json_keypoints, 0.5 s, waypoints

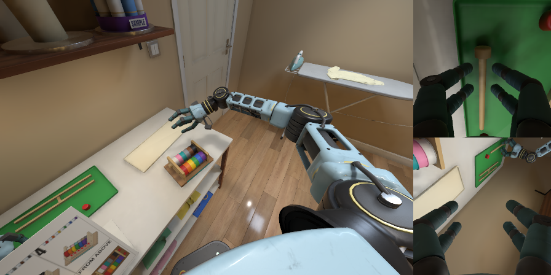R 581 -105 1048, 12 88 -45, -34 46 82, 67, tips 18 -42 131, 19 42 132, -19 41 131, -19 -41 131. L 416 542 813, -5 0 -100, 87 49 -4, 26, tips 19 21 131, 19 -21 131, -19 -21 131, -19 21 131. Base. Camera 127 -32 1453, 61 -28 -74, -41 -91 0
{"right": {"points": [566.8, -210.7, 1102.2, 596.1, -124.8, 1012.4, 566.8, -84.3, 1083.8], "thumb": [18.3, -41.6, 131.2], "index": [18.6, 41.8, 131.5], "middle": [-18.6, 41.2, 131.0], "ring": [-18.6, -41.1, 130.9]}, "left": {"points": [421.4, 541.3, 932.8, 435.9, 553.3, 812.0, 395.8, 530.6, 813.8], "thumb": [18.7, 21.3, 131.0], "index": [18.6, -21.1, 131.0], "middle": [-18.6, -20.8, 131.2], "ring": [-18.6, 21.5, 131.2]}, "base": [0.0, 0.0, 0.000]}

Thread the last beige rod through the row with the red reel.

{"right": {"points": [566.3, -211.1, 1102.2, 595.6, -124.9, 1012.8, 566.4, -84.8, 1083.8], "thumb": [18.3, -41.4, 131.2], "index": [18.6, 42.2, 131.5], "middle": [-18.6, 41.6, 131.0], "ring": [-18.6, -41.5, 130.9]}, "left": {"points": [420.6, 540.7, 918.2, 435.5, 553.4, 797.6, 395.4, 530.7, 799.1], "thumb": [18.7, 21.3, 130.9], "index": [18.6, -21.2, 131.0], "middle": [-18.6, -21.5, 131.1], "ring": [-18.6, 21.6, 131.1]}}
